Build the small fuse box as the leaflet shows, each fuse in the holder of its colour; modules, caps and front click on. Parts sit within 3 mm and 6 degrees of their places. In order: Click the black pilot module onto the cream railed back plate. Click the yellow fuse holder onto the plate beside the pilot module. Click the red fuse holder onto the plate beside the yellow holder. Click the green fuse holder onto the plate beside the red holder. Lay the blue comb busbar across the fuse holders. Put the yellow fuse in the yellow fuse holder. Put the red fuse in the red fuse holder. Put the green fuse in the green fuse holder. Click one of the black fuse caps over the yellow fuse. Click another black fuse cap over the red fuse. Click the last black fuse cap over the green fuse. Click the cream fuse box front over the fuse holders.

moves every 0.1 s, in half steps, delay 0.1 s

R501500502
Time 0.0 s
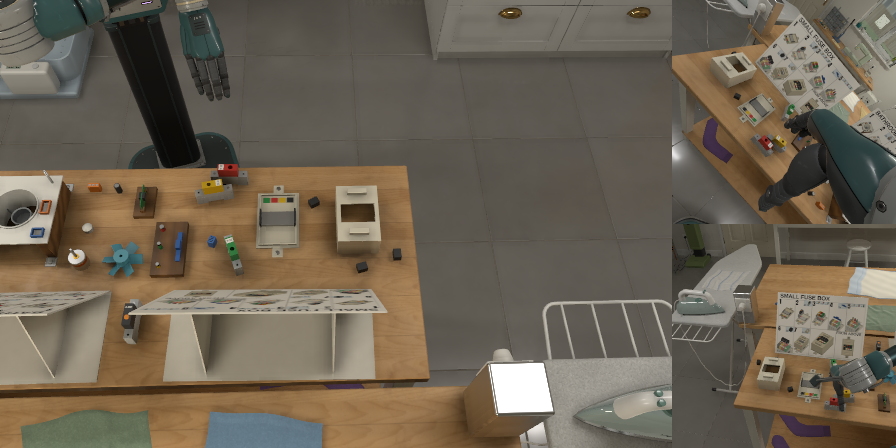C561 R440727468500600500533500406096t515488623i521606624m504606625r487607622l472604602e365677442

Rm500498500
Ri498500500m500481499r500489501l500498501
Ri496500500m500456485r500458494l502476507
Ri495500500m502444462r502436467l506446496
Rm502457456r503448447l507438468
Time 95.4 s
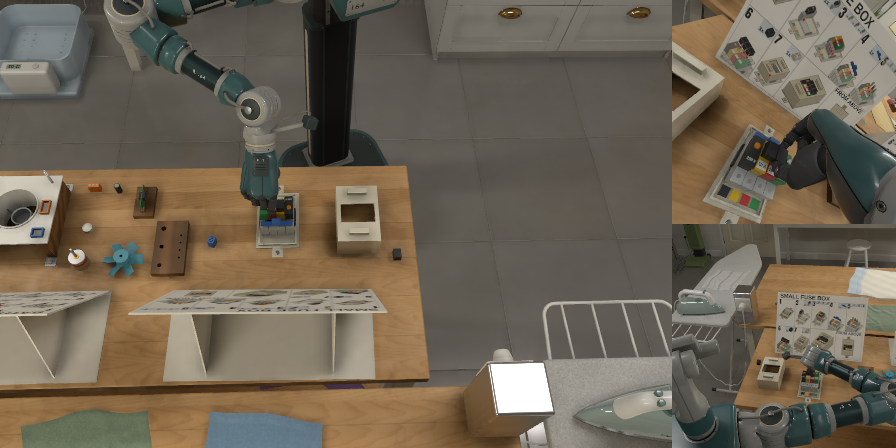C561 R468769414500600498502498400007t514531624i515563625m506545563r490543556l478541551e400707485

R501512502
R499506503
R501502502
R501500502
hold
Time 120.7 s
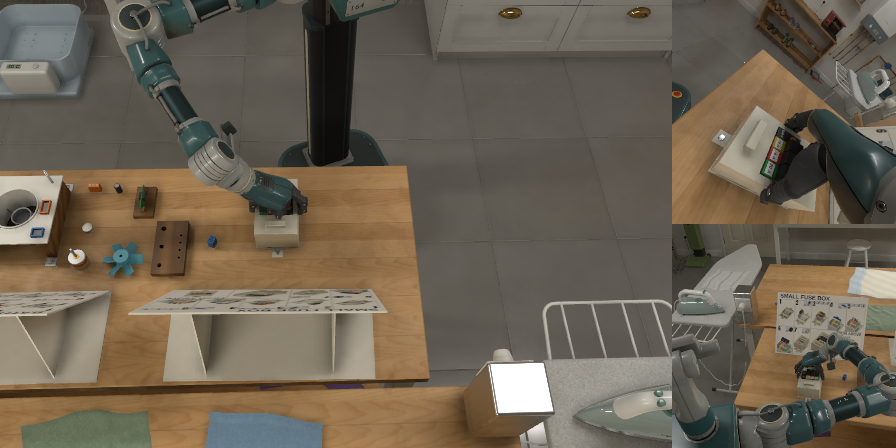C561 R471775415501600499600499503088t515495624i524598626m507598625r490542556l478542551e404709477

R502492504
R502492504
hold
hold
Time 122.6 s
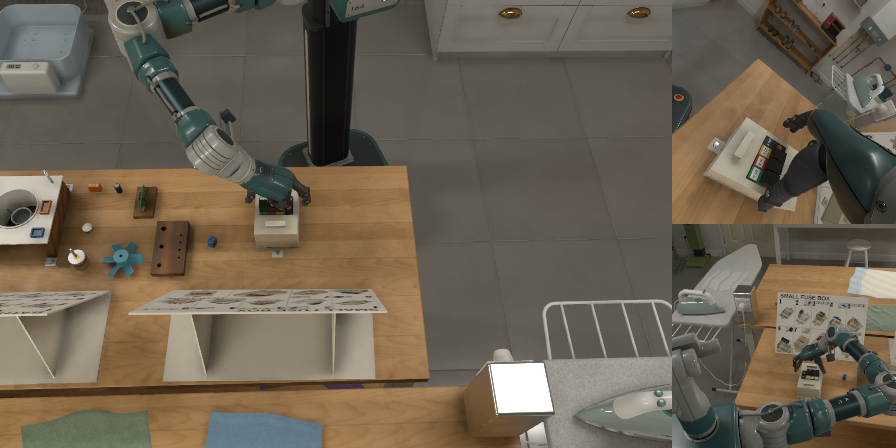C561 R471764414501600499600499504096t516487623i524605624m507606625r490540564l478540558e403708478

R502420504l501500501
R501438502
R501458502l500499501
R502478504
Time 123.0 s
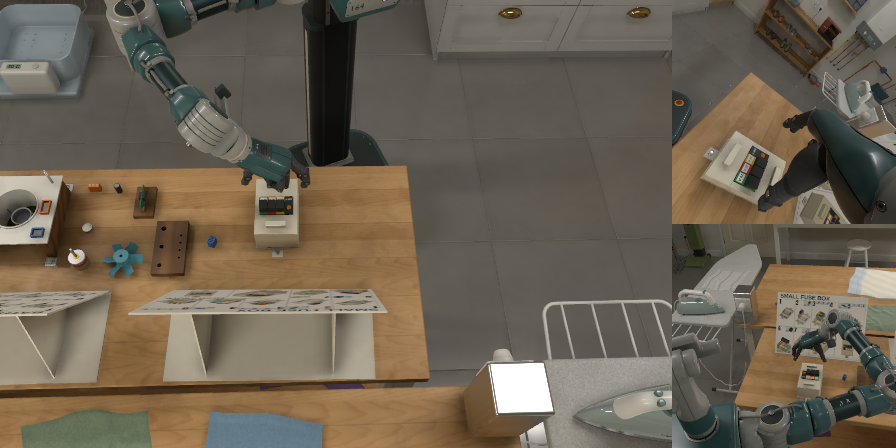C561 R471746415501600499600499504096t515487623i524605624m507606625r490540566l479540559e403706478

hold
hold
hold
hold
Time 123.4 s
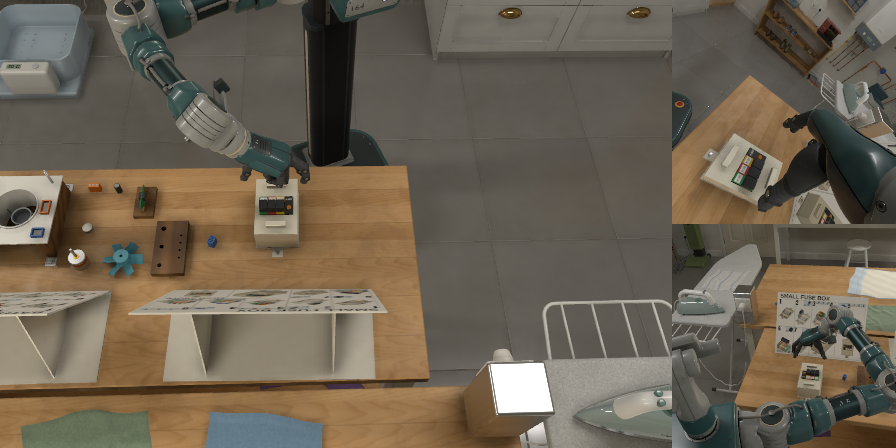C561 R471745415501600499600499504096t515487623i524605624m507606625r490540566l478539560e404706478

hold
hold
hold
hold
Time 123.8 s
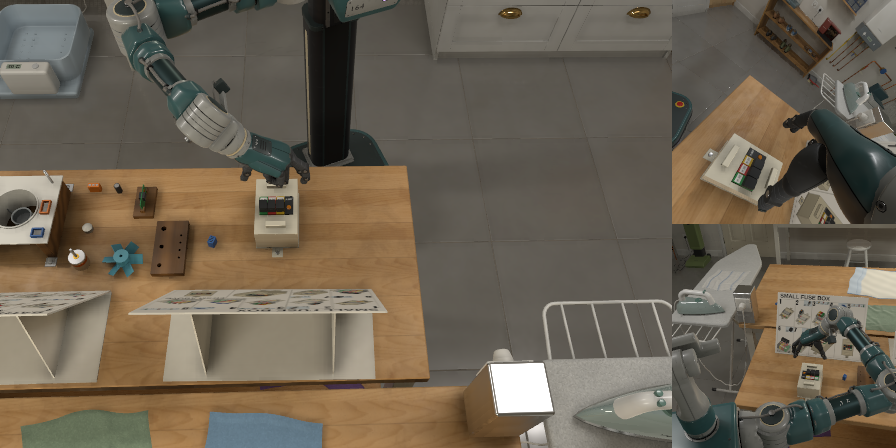C561 R471745415501600499600499504096t515487623i524605624m507606625r490540566l478539560e404706478

hold
hold
hold
hold
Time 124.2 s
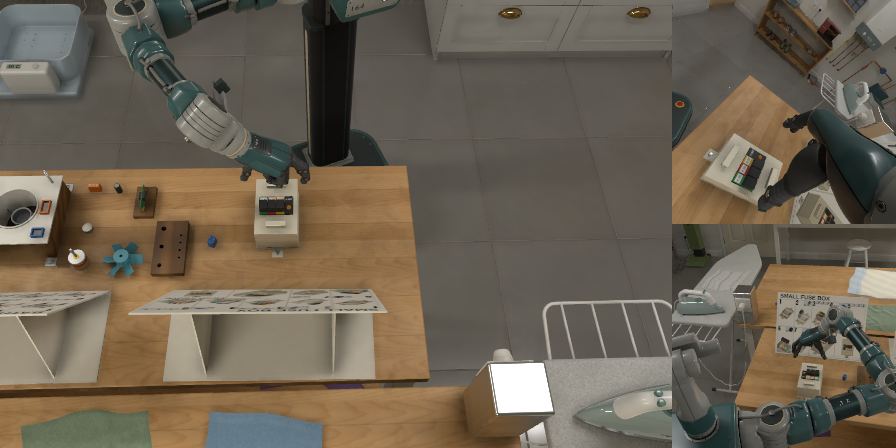C561 R471745415501600499600499504096t515487623i524605624m507606625r490540566l478539560e404706478

done
